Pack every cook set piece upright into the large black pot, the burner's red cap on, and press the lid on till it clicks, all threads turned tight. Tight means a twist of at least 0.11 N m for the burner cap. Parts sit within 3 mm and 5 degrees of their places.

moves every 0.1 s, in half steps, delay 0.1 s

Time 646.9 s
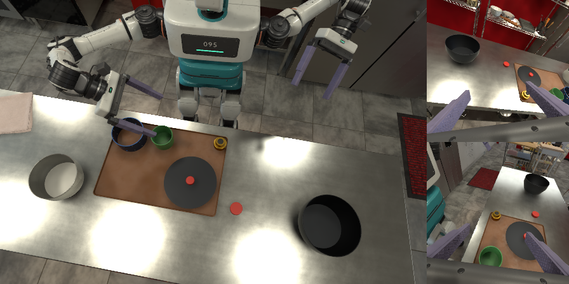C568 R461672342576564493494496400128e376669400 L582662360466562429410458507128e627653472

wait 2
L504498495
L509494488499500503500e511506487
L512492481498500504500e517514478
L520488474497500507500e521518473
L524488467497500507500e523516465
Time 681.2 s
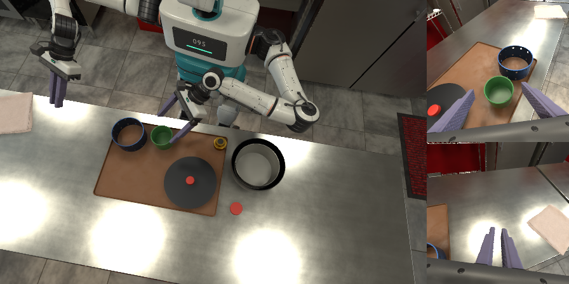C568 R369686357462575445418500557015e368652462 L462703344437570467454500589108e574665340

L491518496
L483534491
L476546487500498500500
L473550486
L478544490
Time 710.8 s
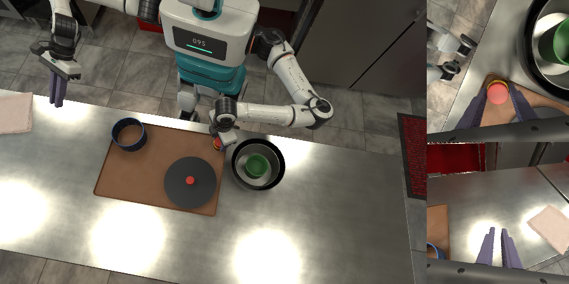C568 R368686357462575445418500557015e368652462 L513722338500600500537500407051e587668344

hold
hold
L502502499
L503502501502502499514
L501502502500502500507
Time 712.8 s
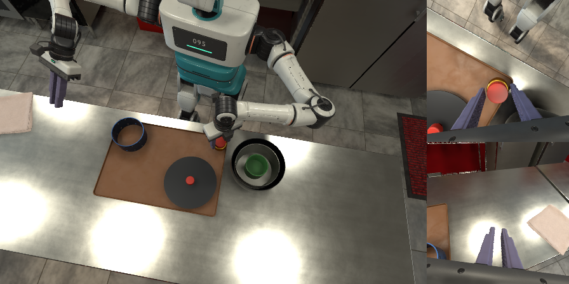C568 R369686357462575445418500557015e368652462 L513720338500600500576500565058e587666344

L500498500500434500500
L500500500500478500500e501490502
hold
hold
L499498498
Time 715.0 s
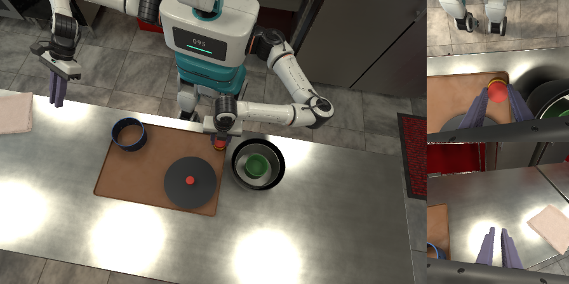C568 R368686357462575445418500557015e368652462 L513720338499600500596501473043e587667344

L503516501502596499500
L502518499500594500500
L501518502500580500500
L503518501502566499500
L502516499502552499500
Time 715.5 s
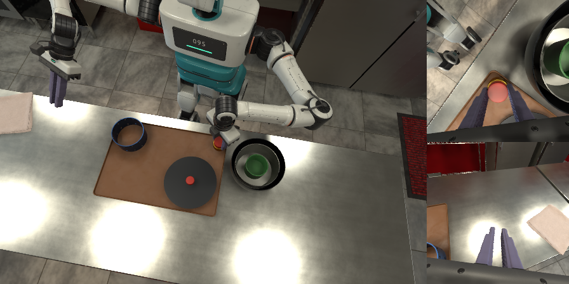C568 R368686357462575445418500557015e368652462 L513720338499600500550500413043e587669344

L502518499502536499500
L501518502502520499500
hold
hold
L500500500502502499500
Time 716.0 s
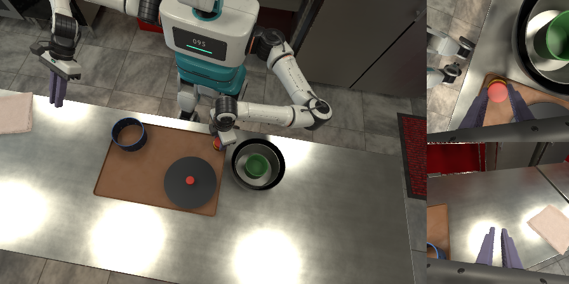C568 R369686357462575445418500557015e368652462 L513720338499600500535500406043e586669344

L501498502502502499514
L501498502500502500512
hold
hold
L499500498500492500500
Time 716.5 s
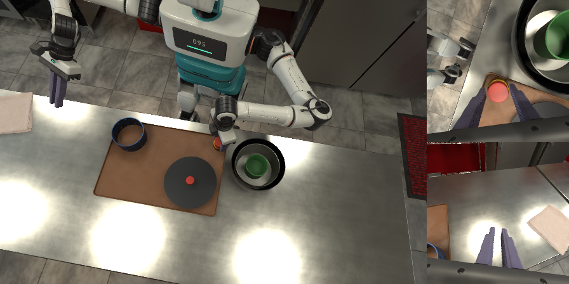C568 R369686357462575445418500557015e368652462 L513719338500600500534501406055e586669344

L499500498500450500500
L500500500501408497500
L500500500501390497500
L500502500500384500500
L500502500500384500500e507490503
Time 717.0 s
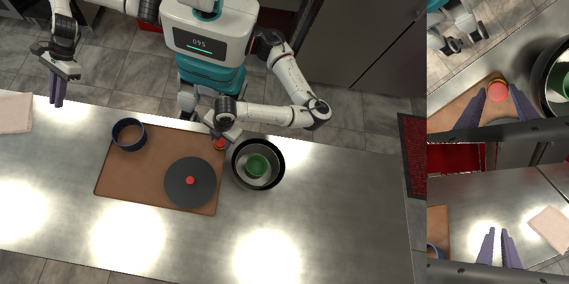C568 R368686357462575445418500557015e368652462 L513720338500600500592500460055e586669344

L501500502500392500478
L500498500500434500500
L500500500500478500500
hold
hold
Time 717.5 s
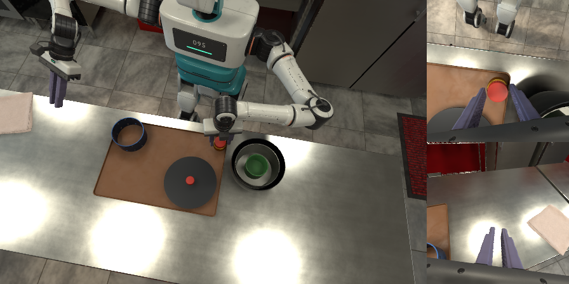C568 R369686357462575445418500557015e368653462 L513720338500600500599500511044e587667344

hold
hold
L500508500
L500514500
L500516500
hold
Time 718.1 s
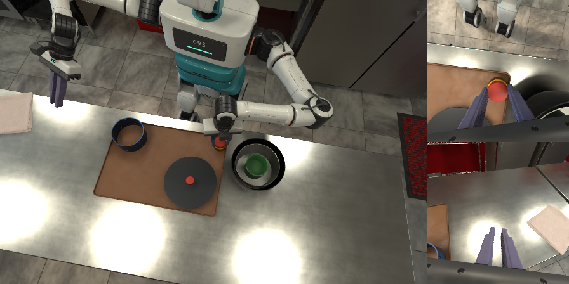C568 R369686357462574445418500557015e368653462 L513720338500600500599500511044e587667344

hold
L500516500500516500500
L500516500500544500500
L500516500503570501500
L503516501502584499500
L503518501502590499500
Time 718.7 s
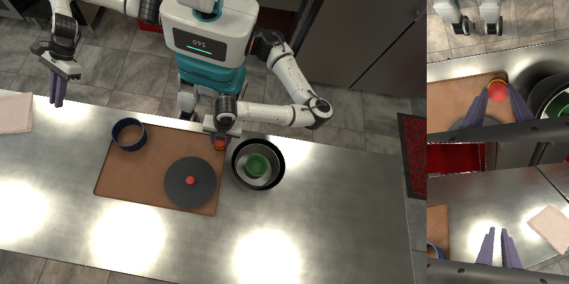C568 R368686357462575445418500557015e368653462 L513720338500600500594500466044e586669344

L501518502502592499500
L500516500500586500500
L502516499500574500500
L503516501502554499500
L503516501502532499500
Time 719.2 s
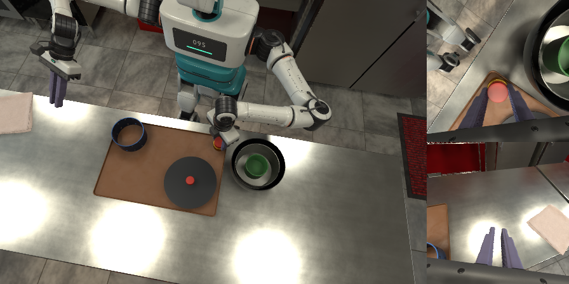C568 R368686357462575445418500557015e368653462 L513720338499600500552500415044e586670344

L501514502502518499500
L501516502502512499500
L501518502502512499500
L501518502502514499500
L499502498500496500500
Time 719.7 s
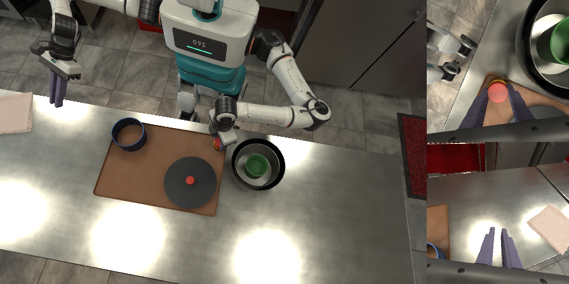C568 R369686357462574445418500557015e368653462 L513720338500600500539500408043e586671344

hold
L502502499500498500500
hold
L500502500
L500494500
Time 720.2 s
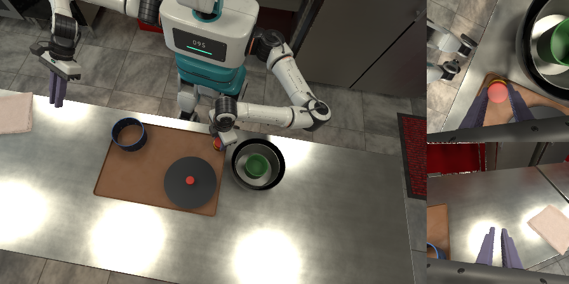C568 R368686357462575445418500557015e368653462 L513720338500600500542500409043e586671344

L500474500
L501446497500498500500e498458501
L504418495500492500500e501430506
L511404491500480500500e504426511
L521406485500464500500e510424520
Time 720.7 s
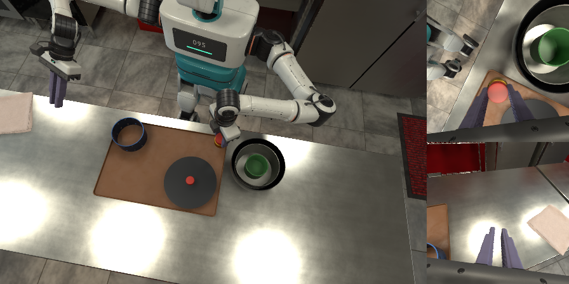C568 R368686357462575445418500557015e368653462 L514704336500600500549500413043e586658345

L532420479500450500500e520436525
L538446475500440500500e525452527
L541474471500434500500e528474523
L542492468499432498500e526494517
L543502470499432498500e524504513
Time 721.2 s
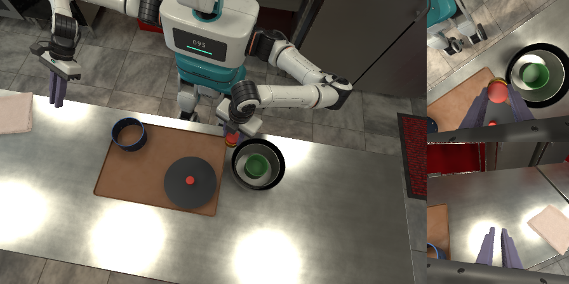C568 R369686357462575445418500557015e368653462 L525691329500600500589500454043e593647351

L543506470500434500500e523506512
L543506470500434500500e524504513
L543506470499432498500
L541506471499432498500
L541506471500434500500
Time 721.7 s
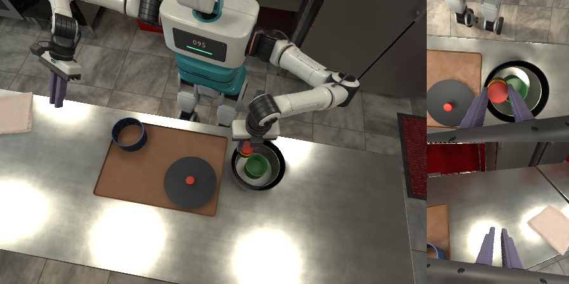C568 R369686357462575445418500557015e368653462 L536693321500600500598500518043e599649355

L541506471500436500500
L540506474499438498500
L533506478499446498500
L525502483498460501500
L514502489500476500500
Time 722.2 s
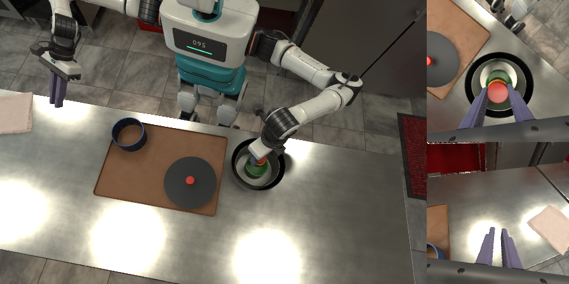C568 R369686357462575445418500557015e368653462 L546694314500600500577500563043e602651356

L506500494500490500500
hold
hold
Re498492501 L499518503e505498501
L499540503
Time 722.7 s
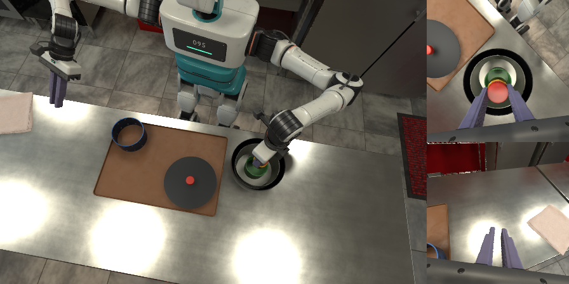C568 R368686357462575445418500557015e368652462 L547696313500600500572500569043e604651357

L501558502
L500568500
L500564500
L498558501
L498544501
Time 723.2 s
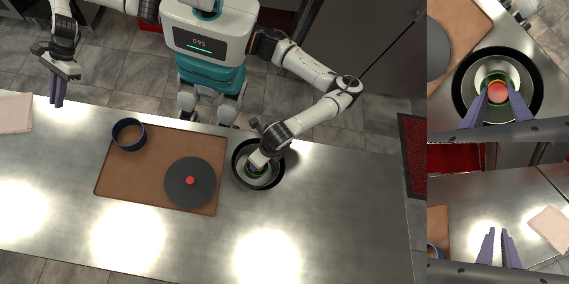C568 R369686357462575445418500557015e368652462 L547713313500600500572500569043e606657357

L500530500
L500516500
hold
hold
hold
L500504500
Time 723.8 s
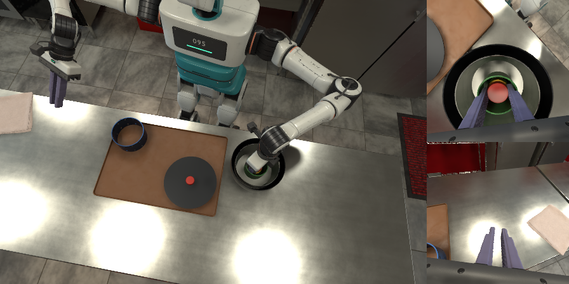C568 R369686357462575445418500557015e368652462 L547717313500600500572500569043e607659358

L502508499500500500514
L502506499500500500503
L500500500
L500488500
L500474500
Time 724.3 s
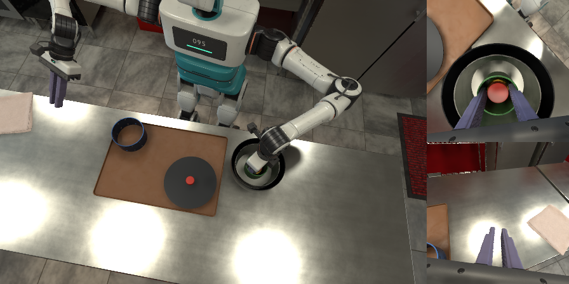C568 R369686357462575445418500557015e368652462 L547718313500600500572500569048e607659358

L500458500
L500450500
L500444500e493476500
L500442500e490472499
L500454500
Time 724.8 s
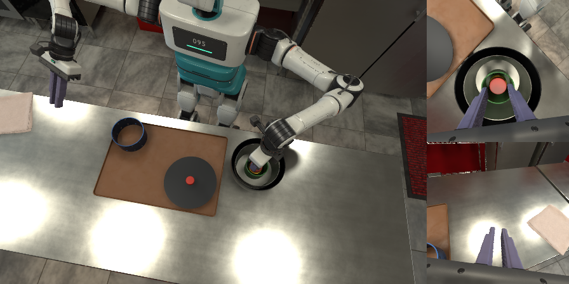C568 R369686357462575445418500557015e368652462 L547704313500600500572500569046e605653357

L500470500
L500486500
L500496500
hold
hold
R515504498502496499508 L501498495497488499500
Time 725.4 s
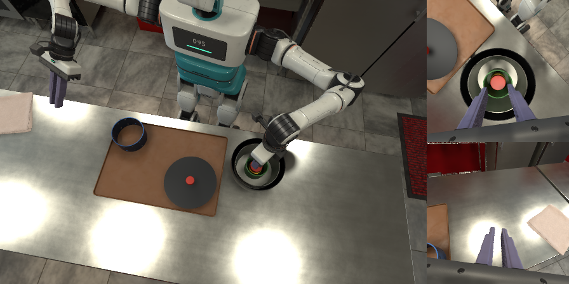C568 R369686357462575445418500557015e368652462 L547699313500600500572500569046e605652357

R534510494506492499526 L501496490491472501500
R557516489511490498500 L503492486486458504500
R574522488512486497540 L506490483484448505500
R585524486513482495540e510468459 L507490480484444508500
R591528485515480494540e513464455 L505490481483440510500
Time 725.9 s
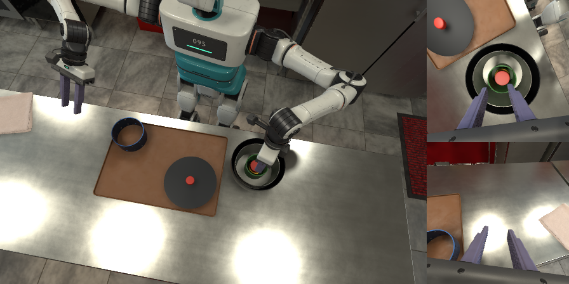C568 R385691354470581449412497547063e369646454 L548697309499599487538512592046e607652359

R596526485515478494500e516468449 L505488481481440511500
R596526485513478495522e517474446 L507488480480440514500
R596528485512478493500e518476445 L506488478481440516500
R594528486512478493517e521480445 L505488481482442517500
R585524486510480494500e520486448 L505488481483444522500
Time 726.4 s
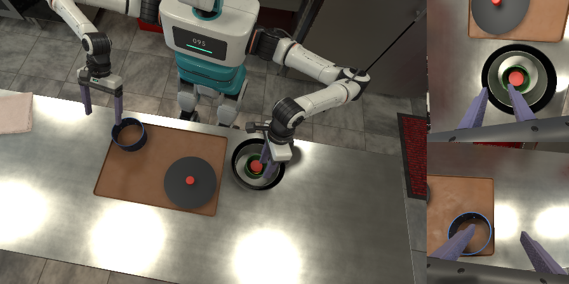C568 R412698349485588455404497527122e374638438 L549694304498595469480530593046e611653363

R572520487508482493506e518490456 L507488480482444525500
R553514491506486494500 L505486481482444525500
R535510496504492495500 L505486481481444527500
R517504497 L505488481482446529500
R506500499500498500500 L505488481483446531500
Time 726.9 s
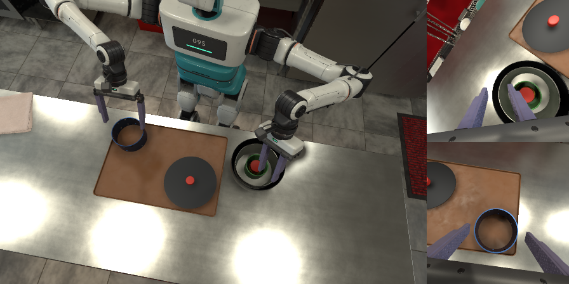C568 R425702347493591458401500517128e378636430 L551690298496587452428531562046e615655367

L505486481483448534500
L505486481483450534500
L505486481484452535500
L504488484486458534500
L504490488489468528500
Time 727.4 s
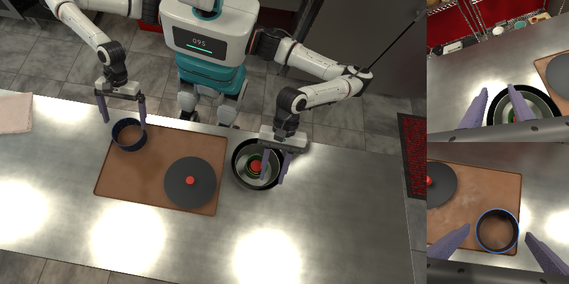C568 R425702347493591458401500516128e378636429 L552687293495577437402508518046e618658370

L502494492492478519500
L501498495496490509500
hold
hold
hold
R497516495
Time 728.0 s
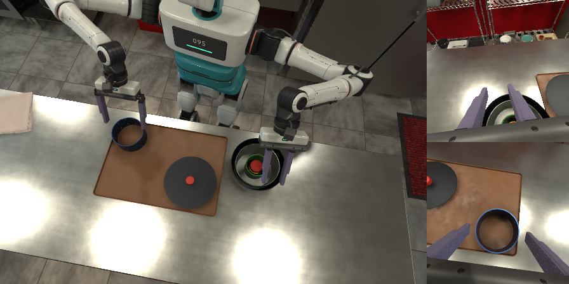C568 R425702347493591458401500516128e378636430 L552686292494575434400500508046e619659370

R497532490
R498546485
R498550485
R497542488
R499528491499500498500
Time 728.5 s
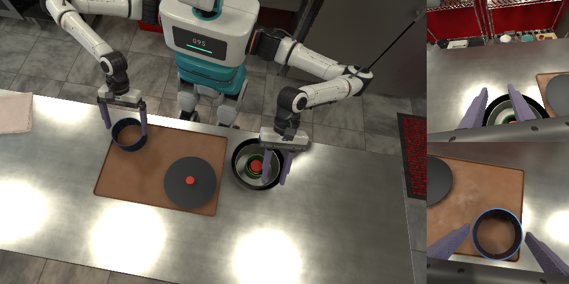C568 R424712344493591459401500517128e378641425 L552686292494575434400500508046e619659370

R500514496
hold
hold
hold
R500498500500500500482
hold
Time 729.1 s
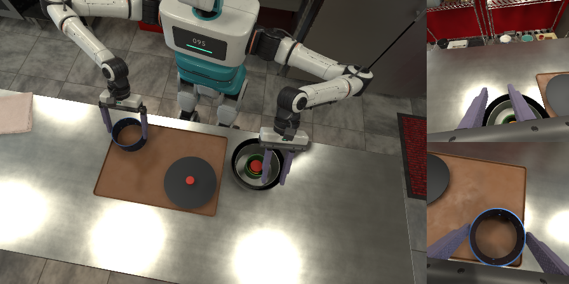C568 R424715343493591458401500517128e377642425 L552686292494575434400500508046e619659370

R500500500
hold
hold
hold
R502490499
R505472497
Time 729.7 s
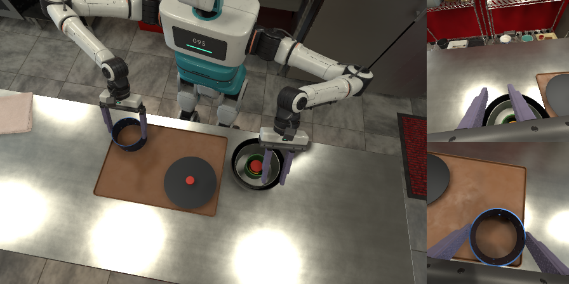C568 R424714343493591458401500517121e377641425 L552686292494575434400500508046e619659370

R520452486500494500500e518474491
R543442470503486501500 Le498494501
R562444456503480501500
R575452446500476500500
R582462442500474500500 L500500500
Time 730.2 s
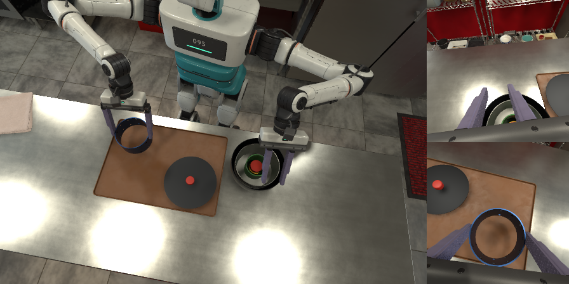C568 R437700334499591459400500502121e386635416 L552686292495575434400500508046e619658371

R585468440499472498500
R587472439499472498500
R587474439497472499500
R583474441497474499500e565500449
R577476445496476498500e563500458
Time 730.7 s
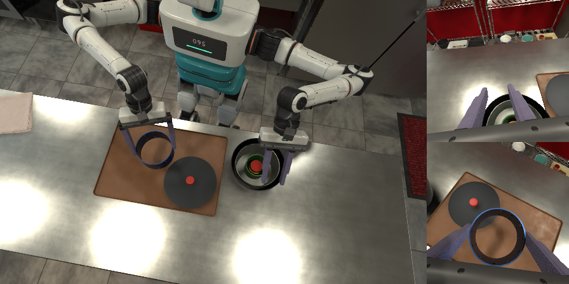C568 R461692317510592461403500476121e404634399 L552686292495575434400500508046e619658371

R562480456495480499500
R543486470496486500500
R524490481497492499500
R509496492
hold
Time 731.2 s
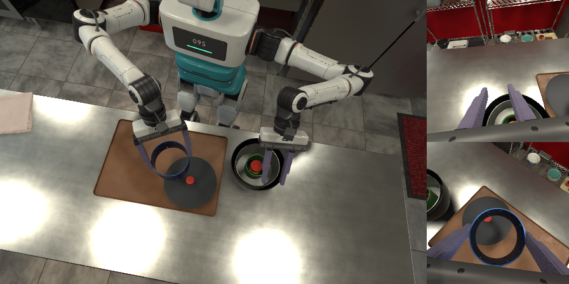C568 R471689309515591461406500465121e413635393 L552686292495575434400500508046e619658371

hold
hold
B500500503
B500500513
B500500527
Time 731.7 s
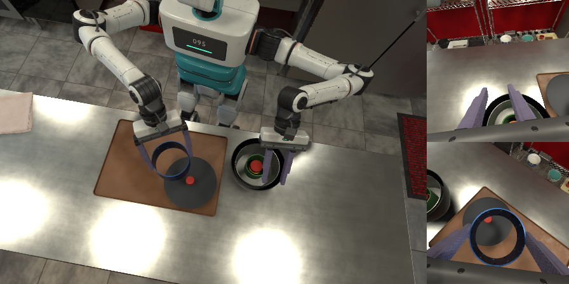C568 R473689308516591461407500463121e414635392 L555686293496575434400500507046e620658373

R503500501 L503500501 B500500541
R504500500 B500500552
L504500502 B500500560
B500500567
L501500502500498500500 B500500571
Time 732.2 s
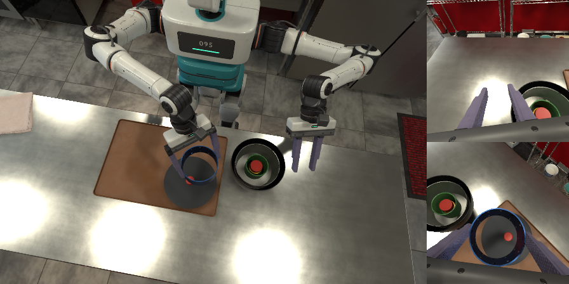C568 R503689305523591465417500445121e428635374 L586686307509575434401500486046e633659399

B500500571
B500500568
R500498500 B500500563
B500500556
L499500498 B500500546
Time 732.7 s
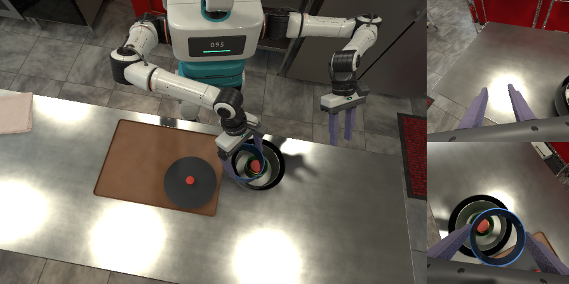C568 R539689310531591472433500426121e449635357 L619686332526575439408500461046e642659433

B500500533
R497500499 B500500519
L496500498
R496500498
R497500499
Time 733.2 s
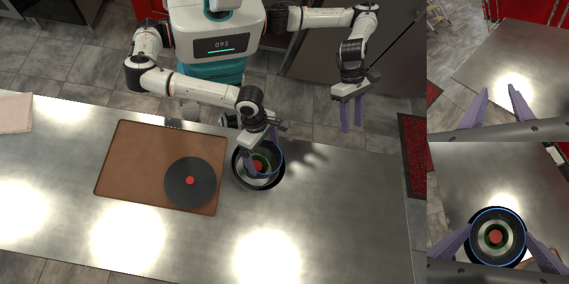C568 R548689312533591474438500421121e455635354 L626686340530575441411500455046e642658441

L500500500500502500500
hold
hold
hold
R500520500
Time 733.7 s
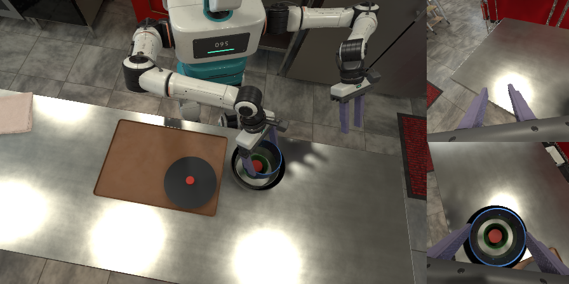C568 R548689312533591474438500421121e454635354 L626686340530575440410500455046e642658442

R501544502500502500500
R501560502
R500568500
R500568500
R498562501
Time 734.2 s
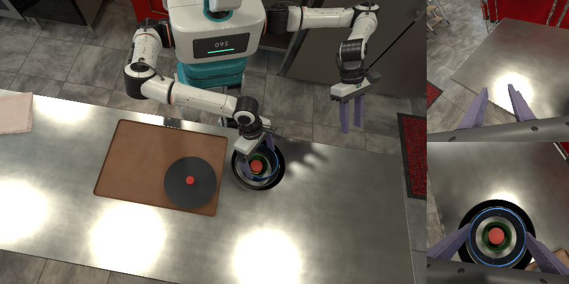C568 R548705312533591474438500422121e454642351 L626686340530575440410500455046e642658442

R500548500
R500534500
R500516500
hold
hold
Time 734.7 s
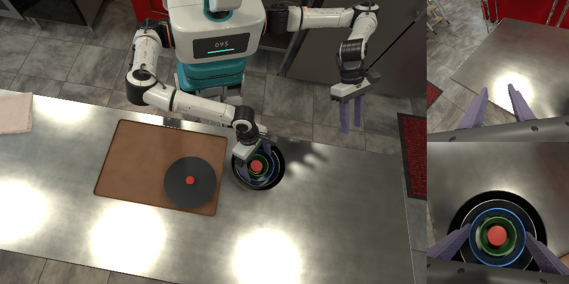C568 R548713312533591474438500422121e453645350 L626686340530575440410500455046e642658442

R498502501
R498504501500500500515
R498504501500500500504
R500500500
R500484500
R500466500
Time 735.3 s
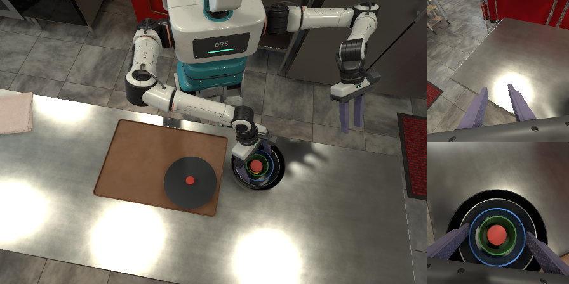C568 R548712312533591474438500422125e453645350 L626686340530575440410500455046e642658442

R500448500
R500440500
R500448500
R501464502
R500480500
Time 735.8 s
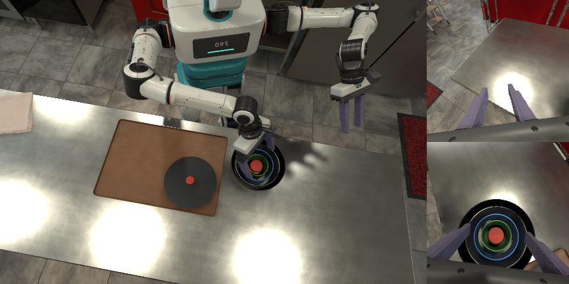C568 R548699312533591474438500422125e453640352 L626686340530575440410500455046e642658442

hold
hold
hold
R499482498
R492462498500502500491
R466456497496510500500
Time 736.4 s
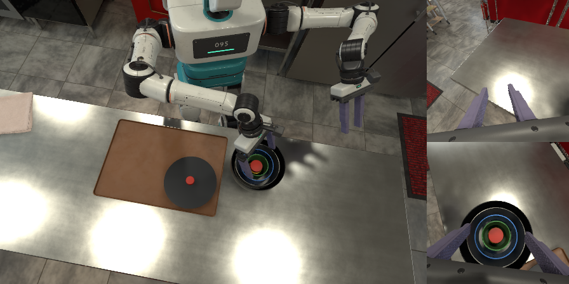C568 R547695312533591474438500422125e453638353 L626686340530575440410500455046e642658442

R438462493492518498479e444464515
R415484490491524496500
R402510489488528496489
R401528487487528494500
R403534490489526493489
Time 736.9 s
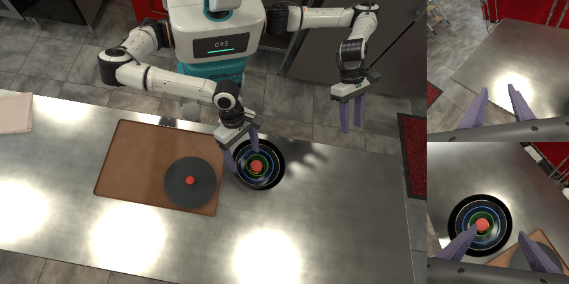C568 R527691310529586459423496437093e432632357 L626686340530575440410500455046e642658442

R403536490489526493500
R403536490487526494488e426510524
R405536489488524491500e425516526
R406534491488524491491
R413532491488522491500
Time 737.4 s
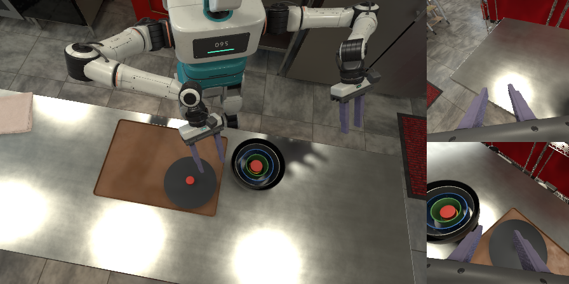C568 R500701308524578442409497458062e409637364 L626686340530575440410500455046e642658442

R423530492489518490497
R443522494491514493500
R463514497495510496500
R482506497
R495502499
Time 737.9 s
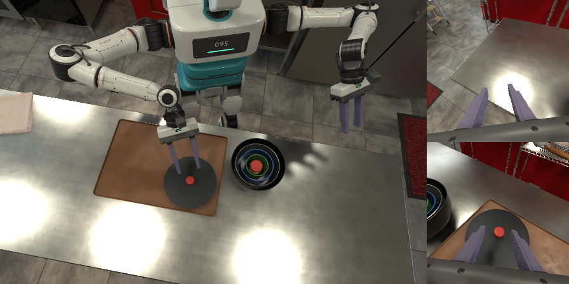C568 R484707306521571433404501471058e397645369 L626686340530575440410500455046e642658442

hold
hold
R504518491e509502492
R508538479498500501500e518506483
R509554469e521516476
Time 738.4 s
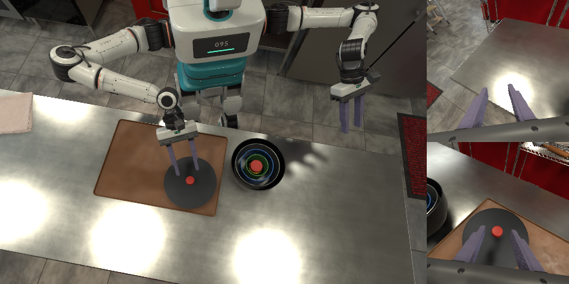C568 R484711304520571433404500471058e400646367 L626686340530575440410500455046e642658442

R508556467
R508548474
R506532483
R502516492
hold
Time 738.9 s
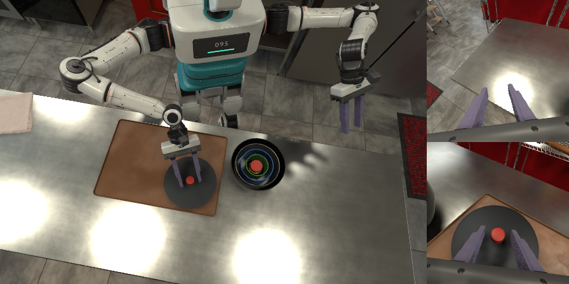C568 R486722298520571432404499471058e403650362 L626686340530575440410500455046e642658442

hold
R500500500500500500460
R500500500500500500460
R500498500500500500460
hold
R500500500500500500460
R500500500500500500467
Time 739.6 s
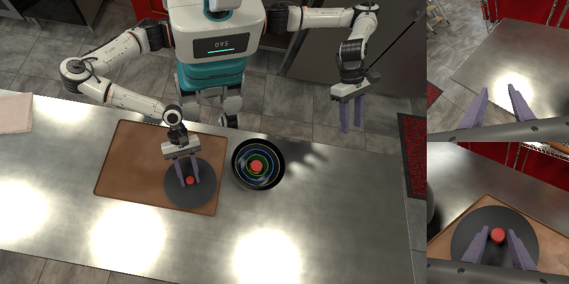C568 R486722298520571432404500471031e403650362 L626686340530575440410500455046e642658442

R500498500
R500480500
R503454501e499474510
R508426502500498500500e500458516
R516408504501494502500
